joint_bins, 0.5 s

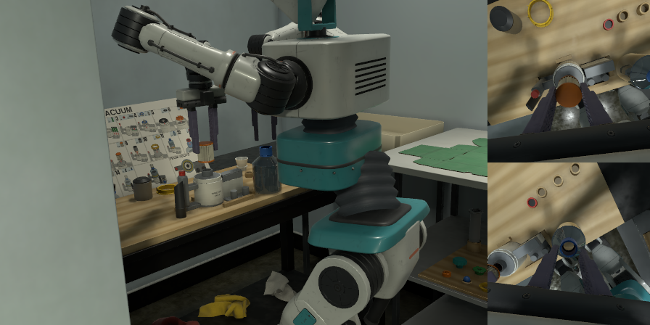R joints 113 35 -99 128 -72 82 -37, 309 -103 186, 0 0 -100, -79 -61 0, 40. L joints 118 25 -110 110 112 -75 55, 390 72 182, 0 0 -100, -38 -93 0, 44. Torso joints 294. Base. Camera -576 1148 512, 59 -76 -25, -80 -60 -6

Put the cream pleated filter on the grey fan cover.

128 128 128 128 128 128 128 79 119 126 122 130 116 137 132 69 128 128 128 128
